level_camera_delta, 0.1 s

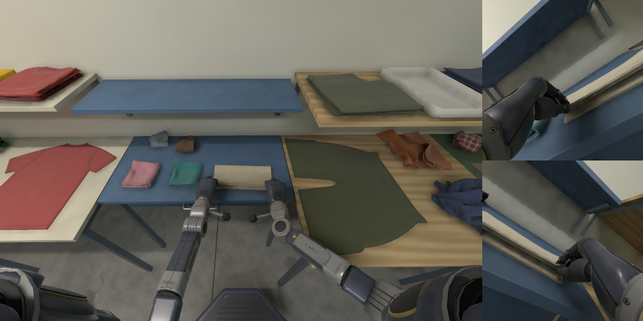R 120 672 450, -5 71 71, 2 -71 71, 0, tips 15 42 125, 23 55 127, 2 50 125, -12 47 122, -28 49 110. L -119 671 460, 9 70 70, -3 71 -71, 0, tips 15 -44 125, 22 -55 127, 2 -49 126, -12 -47 122, -28 -49 109. Base. Head 0 48. Camera 1502, 0 75 67, 100 0 0

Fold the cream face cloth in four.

R501500495500500500500t505540477i497474487m503489494r500500500l500500500 L499501495500500500500t506457476i497525488m504512493r500500500l500499500 E500501
